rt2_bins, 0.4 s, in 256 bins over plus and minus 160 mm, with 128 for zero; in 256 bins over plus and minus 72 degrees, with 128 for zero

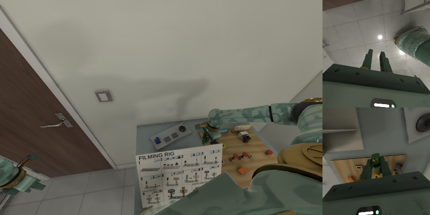R 318 -449 999, 0 0 -100, 99 -13 0, 24. L 456 447 979, 1 -1 -100, -64 -77 0, 22. Base. Camera 93 -35 1607, 68 -31 -67, -41 -91 0

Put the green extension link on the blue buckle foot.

0 180 199 126 127 128 136 255 128 128 128 128 128 128 205 128 128 128
